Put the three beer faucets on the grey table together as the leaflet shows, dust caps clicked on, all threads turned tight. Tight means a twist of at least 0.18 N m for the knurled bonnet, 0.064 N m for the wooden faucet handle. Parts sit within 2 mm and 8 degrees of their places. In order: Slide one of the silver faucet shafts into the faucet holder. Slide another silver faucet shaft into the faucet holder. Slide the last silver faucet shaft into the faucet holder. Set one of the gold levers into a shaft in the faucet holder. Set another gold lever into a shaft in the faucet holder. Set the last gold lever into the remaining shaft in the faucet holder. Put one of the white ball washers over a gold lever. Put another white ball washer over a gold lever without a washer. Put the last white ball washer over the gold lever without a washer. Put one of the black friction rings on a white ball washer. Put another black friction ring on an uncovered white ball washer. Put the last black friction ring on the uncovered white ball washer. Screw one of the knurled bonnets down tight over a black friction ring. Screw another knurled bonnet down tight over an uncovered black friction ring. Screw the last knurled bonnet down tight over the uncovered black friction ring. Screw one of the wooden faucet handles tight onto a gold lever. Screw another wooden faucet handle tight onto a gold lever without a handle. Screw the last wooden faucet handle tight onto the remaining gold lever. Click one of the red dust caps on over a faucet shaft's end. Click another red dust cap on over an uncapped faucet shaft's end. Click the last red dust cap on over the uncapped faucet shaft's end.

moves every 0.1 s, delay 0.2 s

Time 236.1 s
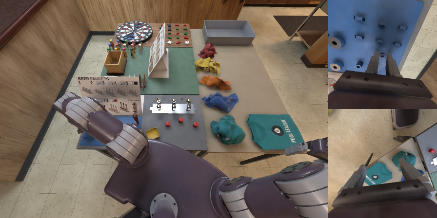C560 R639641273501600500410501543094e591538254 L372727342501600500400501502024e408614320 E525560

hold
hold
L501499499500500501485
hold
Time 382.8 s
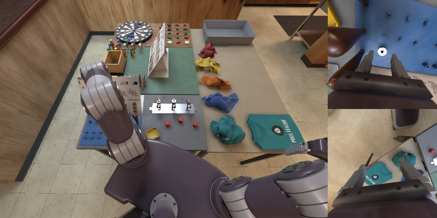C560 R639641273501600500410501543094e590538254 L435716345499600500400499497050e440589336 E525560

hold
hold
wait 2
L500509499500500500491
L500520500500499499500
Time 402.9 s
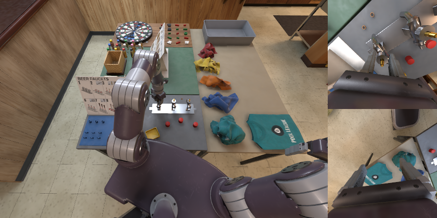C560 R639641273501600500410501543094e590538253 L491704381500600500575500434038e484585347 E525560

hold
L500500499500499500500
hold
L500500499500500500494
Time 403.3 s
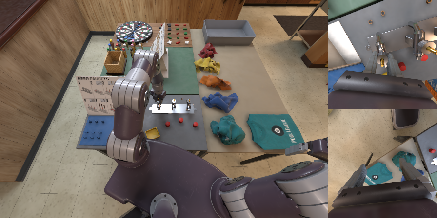C560 R639641273501600500410501543094e590538253 L491704381500600500588500453029e484585347 E525560

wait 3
L500500499500524500500
L500500499500548500500
L500500499500556500500
L500500499500555501500
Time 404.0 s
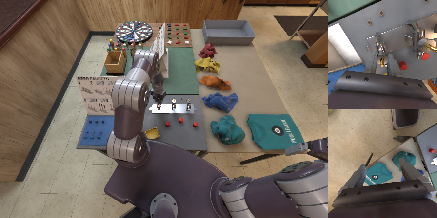C560 R639641273501600500410501543094e590538253 L491704381500600500581500441029e484585347 E525560

L500500499500555501500
L500500499500556500500
L500500499500556500500
L500500499500556500500
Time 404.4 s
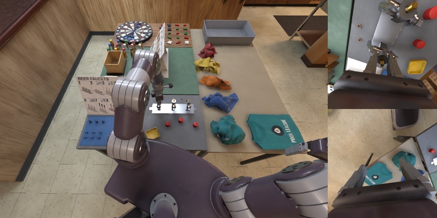C560 R639641273501600500410501543094e590538253 L491704381500600500509500400029e484585347 E525560

L500500499500556501500
L500500499500556501500
L500500499500555501500
L500500499500556501500
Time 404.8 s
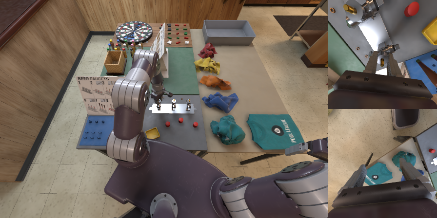C560 R639641273501600500410501543094e590538253 L491704380500600500431500428029e484585348 E525560

L500500499500556501500
L500500499500556501500
L500500499500556501500
L500500499500555501500
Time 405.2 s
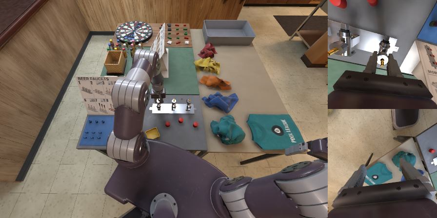C560 R639641273501600500410501543094e590538253 L491704380500600500400500505029e484585348 E525560

L500500499500555501500
L500500499500555501500
L500500499500556501500
L500500499500556501500
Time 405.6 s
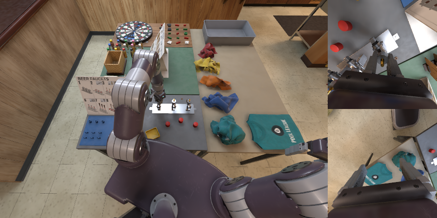C560 R639641273501600500410501543094e590538253 L491704380500600500438500578029e484585348 E525560

L500500499500556501500
L500500499500555500500
L500500499500556500500
L500500499500556500500
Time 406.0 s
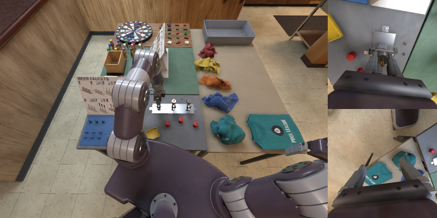C560 R639641273501600500410501543094e590538253 L491704380500600500518500598029e484585348 E525560

L500500499500556500500
L500500499500554501500
L500500499501545501500
L500500499500534500510
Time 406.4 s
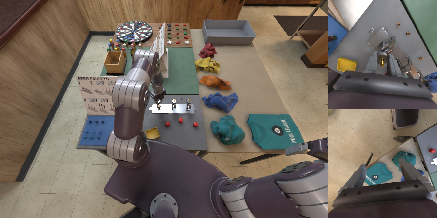C560 R639641273501600500410501543094e590538253 L491704381500600500586500551029e484585348 E525560

L500500499500519500508
L500499499500503500500
L499499499500477500500
L499499499500455500500
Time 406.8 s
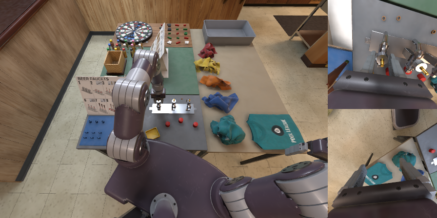C560 R639641273501600500410501543094e590538253 L491704380500600500600500502037e484586348 E525560

L499499499500446499500
L499499500501444499500
L499499500500443500500
L500499499500444500500
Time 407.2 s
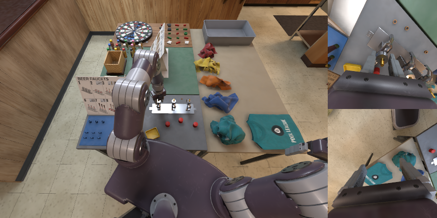C560 R639641273501600500410501543094e590538253 L491704380500600500584500554037e484585348 E525560

L500500499500445499500
L499500499500444499500
L499499499500444500500
L499499499500444500500
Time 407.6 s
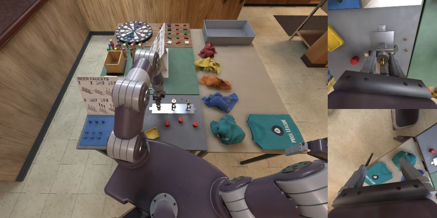C560 R639641273501600500410501543094e590538253 L491704380500600500514500599037e484585348 E525560

L499499499500445499500
L499499499500445499500
L500499500500445499500
L500499500500444499500
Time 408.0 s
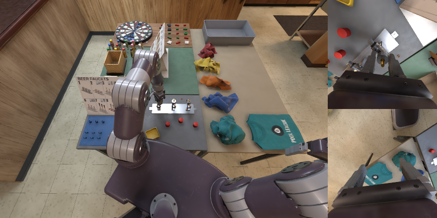C560 R639641273501600500410501543094e590538253 L491704380500600500434500575037e484585348 E525560

L499499499500443500500
L499499499500444500500
L499500499500445499500
L499500499500445499500
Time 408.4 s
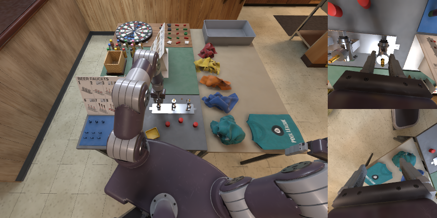C560 R639641273501600500410501543094e590538253 L491704380500600500400500500037e484585348 E525560

L499499499500444499500
L500499499500444499500
L500499499500444500500
L499499500500444500500
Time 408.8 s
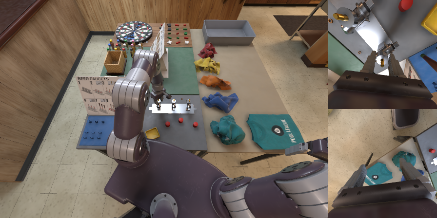C560 R639641273501600500410501543094e590538253 L491704380500600500434500425037e484585348 E525560

L499499500501444500500
L499500499501444499500
L500499499500444499500
L499499499500447500500
